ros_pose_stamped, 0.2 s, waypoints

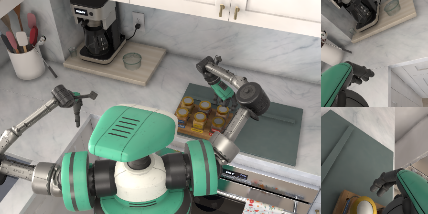R 472 -401 116, 0 2 -100, -62 -78 -1, 59, tips 14 9 124, 24 83 125, 6 83 125, -10 43 59, -22 41 54. L 392 228 221, 0 0 -100, -100 0 0, 96, tips 15 12 123, 21 -106 124, 4 -106 125, -13 -107 122, -28 -104 102. Base. Camera -659 -8 1258, 71 -7 -70, -11 -99 -2
right_pose: {position: {x: 0.4724, y: -0.4007, z: 0.1163}, orientation: {x: -0.945, y: 0.328, z: 0.004, w: 0.007}}
right_gripper: {position: 0.0590}
right_thumb: {thumb_x: 0.0139, thumb_y: 0.0090, thumb_z: 0.1242}
right_index: {index_x: 0.0242, index_y: 0.0829, index_z: 0.1254}
right_middle: {middle_x: 0.0058, middle_y: 0.0832, middle_z: 0.1254}
right_ring: {ring_x: -0.0103, ring_y: 0.0426, ring_z: 0.0595}
right_little: {little_x: -0.0224, little_y: 0.0414, little_z: 0.0541}
left_pose: {position: {x: 0.3924, y: 0.2276, z: 0.2214}, orientation: {x: 0.707, y: -0.707, z: 0.000, w: 0.001}}
left_gripper: {position: 0.0960}
left_thumb: {thumb_x: 0.0151, thumb_y: 0.0120, thumb_z: 0.1231}
left_index: {index_x: 0.0211, index_y: -0.1057, index_z: 0.1242}
left_middle: {middle_x: 0.0040, middle_y: -0.1062, middle_z: 0.1253}
left_ring: {ring_x: -0.0125, ring_y: -0.1069, ring_z: 0.1216}
left_little: {little_x: -0.0281, little_y: -0.1044, little_z: 0.1022}
base: {forward: 0.0000, left: 0.0000, turn_left: 0.000}

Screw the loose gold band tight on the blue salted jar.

right_pose: {position: {x: 0.4660, y: -0.4084, z: 0.1507}, orientation: {x: -0.966, y: 0.257, z: 0.000, w: 0.006}}
right_gripper: {position: 0.0726}
right_thumb: {thumb_x: 0.0148, thumb_y: 0.0027, thumb_z: 0.1242}
right_index: {index_x: 0.0242, index_y: 0.0908, index_z: 0.1254}
right_middle: {middle_x: 0.0058, middle_y: 0.0907, middle_z: 0.1254}
right_ring: {ring_x: -0.0102, ring_y: 0.0413, ring_z: 0.0635}
right_little: {little_x: -0.0217, little_y: 0.0402, little_z: 0.0562}
left_pose: {position: {x: 0.3918, y: 0.2277, z: 0.2216}, orientation: {x: 0.707, y: -0.707, z: 0.000, w: 0.001}}
base: {forward: -0.0001, left: 0.0001, turn_left: 0.000}
